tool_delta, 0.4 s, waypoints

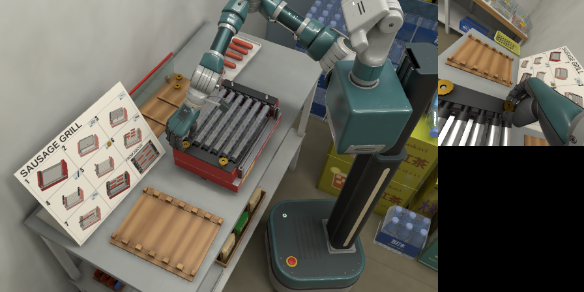R -98 1065 832, 0 100 0, -69 0 -73, 21, tips 15 28 125, 21 65 126, 4 63 126, -13 62 122, -28 64 109. Base. Camera 1196, 1 79 61, 100 -1 0

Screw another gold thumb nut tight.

R501499501501500553483t503527489i499485494m500495497r500497500l501496500 B500500500
